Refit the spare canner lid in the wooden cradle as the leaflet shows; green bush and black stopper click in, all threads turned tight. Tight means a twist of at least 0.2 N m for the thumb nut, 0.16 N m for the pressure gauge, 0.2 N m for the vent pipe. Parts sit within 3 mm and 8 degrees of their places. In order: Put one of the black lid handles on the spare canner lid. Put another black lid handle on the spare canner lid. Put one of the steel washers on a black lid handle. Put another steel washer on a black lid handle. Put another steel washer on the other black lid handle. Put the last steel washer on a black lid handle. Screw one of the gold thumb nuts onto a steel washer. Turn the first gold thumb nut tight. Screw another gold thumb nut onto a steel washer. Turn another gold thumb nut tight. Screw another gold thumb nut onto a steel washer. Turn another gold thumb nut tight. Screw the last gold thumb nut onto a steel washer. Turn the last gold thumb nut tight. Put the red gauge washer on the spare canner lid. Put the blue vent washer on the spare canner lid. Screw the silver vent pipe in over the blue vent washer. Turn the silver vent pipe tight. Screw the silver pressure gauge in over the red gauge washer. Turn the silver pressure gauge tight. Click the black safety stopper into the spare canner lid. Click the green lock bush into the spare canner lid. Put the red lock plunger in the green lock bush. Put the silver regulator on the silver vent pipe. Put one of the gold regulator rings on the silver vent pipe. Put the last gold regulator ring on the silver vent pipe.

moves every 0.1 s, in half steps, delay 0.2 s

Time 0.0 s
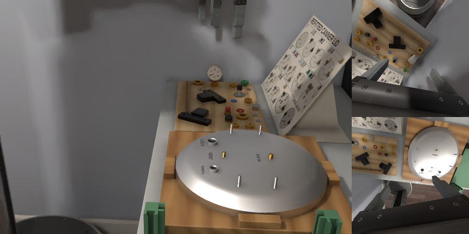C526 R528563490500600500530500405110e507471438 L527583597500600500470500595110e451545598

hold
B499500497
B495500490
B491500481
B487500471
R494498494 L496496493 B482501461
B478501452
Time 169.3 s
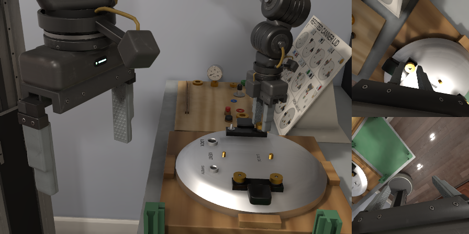C526 R475563345500600500449500414110e422472326 L553620482500600500554500416034e541524535

L500500500500382500500e491516501
L499500498500384500500
L500500500501384502500
L498502501501380502500e493512500
L500500500500380500500
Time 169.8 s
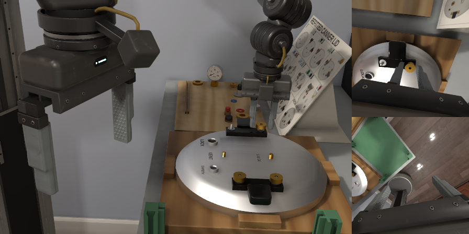C526 R475563345500600500449500414110e422472326 L553620482500600500599500512034e539529536

L500500500500382500500e500500500
L498500501500382500500e500500500
L500498500500390500500
L500500500500412500500
L500500500500440500481
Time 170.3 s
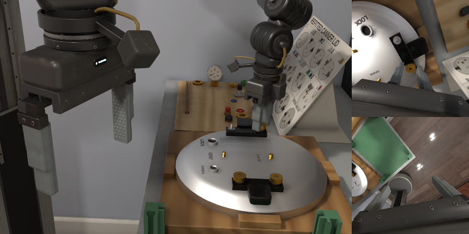C526 R475563345500600500449500414110e422472326 L553620482500600500550500587034e538530536

L500500500500468500500
hold
hold
hold
hold
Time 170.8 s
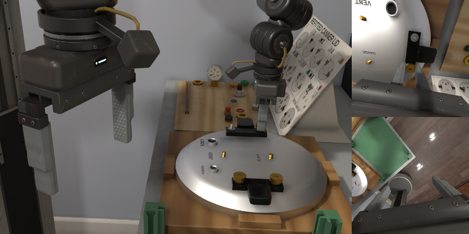C526 R475563345500600500449500414110e422472326 L553620482500600500515500599025e537532536

L500498500500510500500
L500498500500530500500
L499498498500556500500
L499500498500586500500e512480497
L499500498500608500500
L499500498500616500500
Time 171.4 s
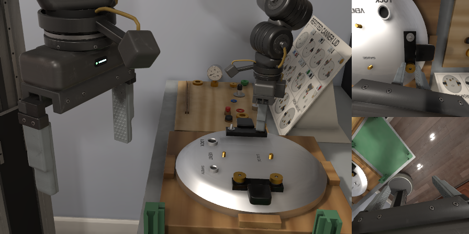C526 R475563345500600500449500414110e422472326 L553620482500600500541500591025e538530536

L499500498500620500500
L499500498500618500500
L499500498500620500500
L499500498500618500500e514474492
L499500498500618500500
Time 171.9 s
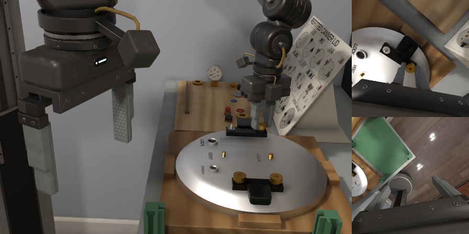C526 R475563345500600500449500414110e422472326 L553620482500600500600500505025e541525535

L499500498500620500500
L499500498500620500500
L499500498500620500500
L499500498500618500500
L499500498500620500500e512472486
